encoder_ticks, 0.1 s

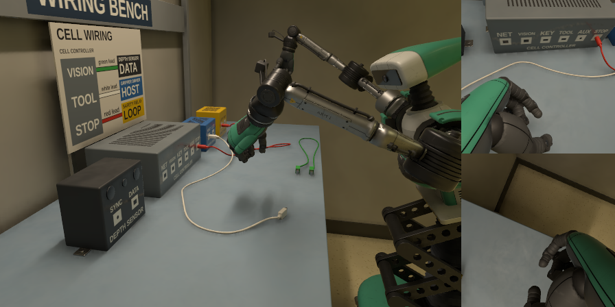R joints 147 44 -92 32 -86 110 -87, 641 -449 219, 32 67 -67, -1 -71 -71, 16, tips 17 25 107, 17 69 108, 7 44 74, -10 40 66, -21 39 59. L joints 137 69 -93 75 119 -84 33, 600 354 119, -22 -64 -74, -94 -8 34, 14, tips 14 -27 125, 15 -68 125, 6 -44 74, -10 -40 66, -21 -39 60. Torso joints 77. Base. Camera 471 1158 370, 22 -93 -30, -97 -23 0
3717,2552,1003,2414,1066,3301,1057,16,17,25,107,17,69,108,7,44,74,-10,40,66,-21,39,59,3605,2837,985,2899,3396,1097,2422,14,14,-27,125,15,-68,125,6,-44,74,-10,-40,66,-21,-39,60,77,0,0,2048

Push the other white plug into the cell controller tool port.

3717,2552,1003,2414,1065,3300,1057,17,17,25,106,17,68,108,7,44,74,-10,40,65,-21,39,59,3556,2905,1026,2849,3452,1077,2160,13,15,-27,125,15,-67,125,6,-43,74,-10,-40,65,-21,-39,60,77,0,0,2048
